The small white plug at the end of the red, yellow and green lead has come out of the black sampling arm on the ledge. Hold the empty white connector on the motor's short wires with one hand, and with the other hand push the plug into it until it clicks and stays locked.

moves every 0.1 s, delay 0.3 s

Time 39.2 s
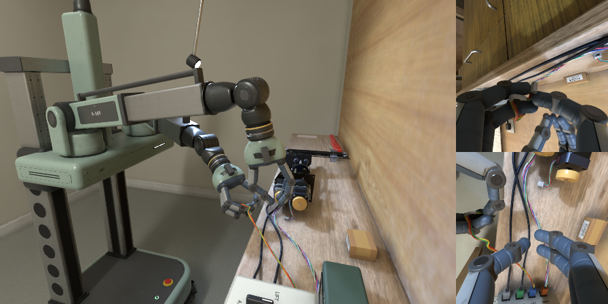C515 R527566384524597497597476492006t500489644i512511646m488513646e491510399 L513579392550553432586478546000t500509629i512491631m488501629e468543454

R508508508509519498500 L496503502514506485500
R508508508508519498500 L496503502515506485500
R508508508509519498500 L497502502516506485500
R508508508509519499500 L496502502516506485500
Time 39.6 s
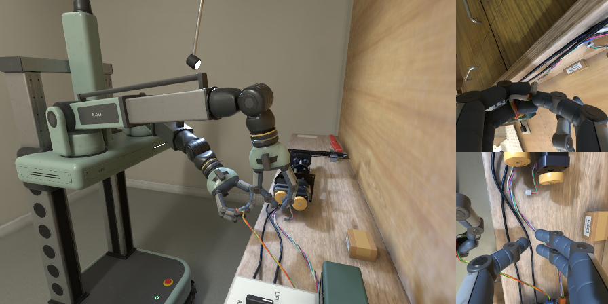C515 R530569387525597502592477468009t500487645i512512647m488513647e493513399 L511581393557549434581454536000t500509629i512491631m488501629e463546454

R508508507509518499500 L497502502516506486500
R508509508508518499500 L497502502515506486500
R508509508508518499500 L497502502515506485500
R508509509508517500500 L497502502515506485500
